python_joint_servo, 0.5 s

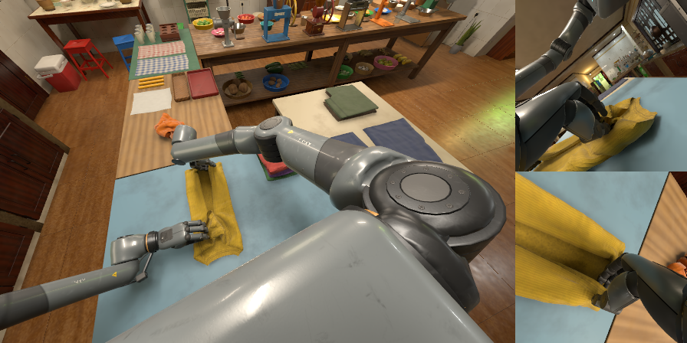R joints 67 14 -86 53 66 -66 -8, 622 -50 38, -9 -63 -77, 41 68 -61, 15, tips 17 31 124, 25 62 125, 6 62 125, -14 62 121. L joints 54 62 -119 100 22 49 15, 331 77 47, -10 -64 -76, 8 76 -65, 13, tips 17 -32 124, 25 -61 124, 6 -61 125, -14 -61 121. Torso joints 706. Base. Camera 113 -33 688, 49 -25 -83, -46 -89 0
right.servo_j([1.172, 0.246, -1.496, 0.928, 1.146, -1.148, -0.138])
right.gripper.move(0.015)
right.move_thumb(0.017, 0.031, 0.124)
right.move_index(0.025, 0.062, 0.125)
right.move_middle(0.006, 0.062, 0.125)
right.move_ring(-0.014, 0.062, 0.121)
left.servo_j([0.947, 1.078, -2.078, 1.741, 0.377, 0.855, 0.269])
left.gripper.move(0.013)
left.move_thumb(0.017, -0.032, 0.124)
left.move_index(0.025, -0.061, 0.124)
left.move_middle(0.006, -0.061, 0.125)
left.move_ring(-0.014, -0.061, 0.121)
torso.move(0.706)
base.move(0.000, 0.000, 0.000)

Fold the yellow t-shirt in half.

right.servo_j([1.199, 0.364, -1.457, 1.141, 1.167, -1.142, -0.059])
right.gripper.move(0.025)
right.move_thumb(0.017, 0.026, 0.124)
right.move_index(0.025, 0.068, 0.125)
right.move_middle(0.006, 0.067, 0.125)
right.move_ring(-0.014, 0.068, 0.121)
left.servo_j([1.071, 1.247, -2.136, 1.900, 0.283, 0.762, 0.362])
left.gripper.move(0.025)
left.move_thumb(0.017, -0.025, 0.123)
left.move_index(0.025, -0.067, 0.124)
left.move_middle(0.006, -0.068, 0.125)
left.move_ring(-0.014, -0.067, 0.121)
